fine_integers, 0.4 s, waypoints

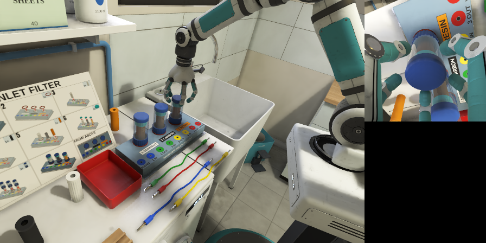R 601 -183 165, 0 0 -100, 1 100 0, 70, tips 0 -42 146, 41 -13 146, 25 35 147, -26 35 147, -41 -13 147. Base. Camera 350 576 599, 23 -79 -57, -92 -36 14
60086,-18327,16489,-192,-31406,-28,7000,0,-4240,14612,4088,-1314,14644,2546,3494,14679,-2565,3497,14671,-4122,-1338,14671,0,0,0

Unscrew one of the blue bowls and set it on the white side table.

60042,-18306,16480,-13296,-28450,-20,7039,0,-4255,14598,4130,-1328,14637,2539,3481,14685,-2554,3551,14559,-4075,-1340,14586,13,8,0
